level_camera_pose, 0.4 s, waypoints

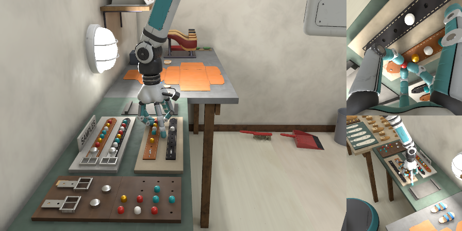R -64 431 921, 6 100 0, -100 6 3, 13, tips 0 -15 132, 101 -33 138, 8 11 132, -8 12 132, -102 -33 138. Base. Camera 437, 0 40 92, 100 1 0
R484608480506600500400506503013t500500500i500500500m500500500r500500500l500500500 B500500500

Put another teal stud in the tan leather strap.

R484608480506600500400506503021t500496500i503499498m503503500r498504500l498499498 B500499500
